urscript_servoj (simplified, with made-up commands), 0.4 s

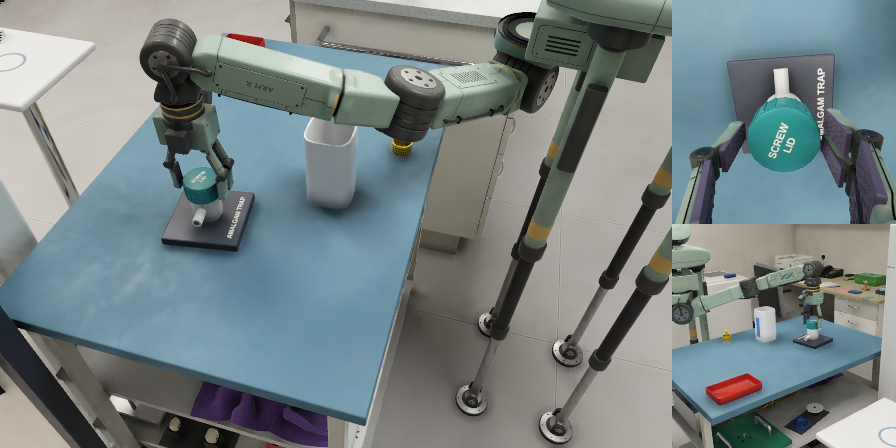R joints -71 106 81 47 84 107 101, 674 477 99, 0 0 -100, -98 -19 0, 73. Torso joints 619. Base. Camera 183 1042 748, 27 -63 -73, -92 -39 0
servoj([-1.2443, 1.8497, 1.4218, 0.8181, 1.4591, 1.8701, 1.7660])
rq_move(100)
set_torso([0.619])
set_base([0.000, 0.000, 0.0000])

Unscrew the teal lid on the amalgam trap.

servoj([-1.2392, 1.8451, 1.4081, 0.8115, 1.4749, 1.8797, 2.6843])
set_base([0.000, 0.000, 0.0001])
